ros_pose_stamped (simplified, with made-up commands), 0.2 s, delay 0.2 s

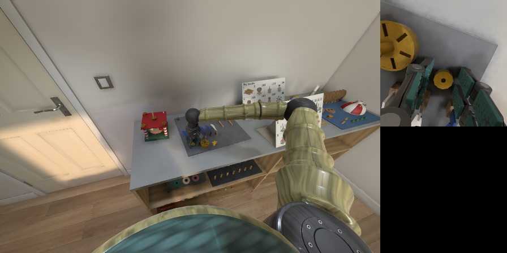R 637 -241 831, -1 -1 -100, -1 100 -1, 40. Base. Head -21 42. Camera 128 -30 1489, 69 -26 -68, -35 -94 0
pose: {position: {x: 0.6373, y: -0.2415, z: 0.8310}, orientation: {x: 0.005, y: -1.000, z: 0.007, w: 0.003}}
gripper: {position: 0.0398}
base: {forward: 0.0000, left: 0.0000, turn_left: 0.000}
head: {pan: -0.359, tilt: 0.741}

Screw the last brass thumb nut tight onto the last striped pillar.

pose: {position: {x: 0.6366, y: -0.2416, z: 0.8312}, orientation: {x: 0.005, y: -1.000, z: 0.006, w: 0.003}}
gripper: {position: 0.0000}
